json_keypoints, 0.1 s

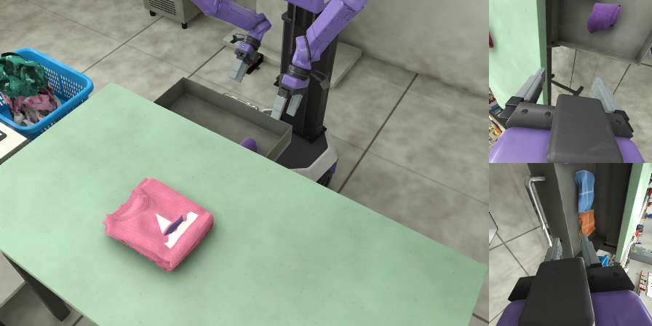R 271 -62 751, 76 11 -64, 64 9 77, 39. L 406 260 860, 50 3 -87, -87 -5 -50, 94. Base. Camera 1268 846 1835, -49 -43 -76, -65 76 0
{"right": {"points": [180.3, -75.2, 827.7, 252.9, -65.0, 728.2, 290.1, -59.7, 773.2]}, "left": {"points": [346.8, 256.8, 964.4, 357.0, 256.8, 831.9, 455.8, 262.9, 888.5]}, "base": [0.0, 0.0, 0.000]}

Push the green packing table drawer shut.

{"right": {"points": [176.9, -75.5, 820.6, 251.2, -64.2, 722.6, 287.5, -58.8, 768.3]}, "left": {"points": [346.8, 256.9, 964.4, 357.0, 256.9, 831.9, 455.7, 263.1, 888.6]}}
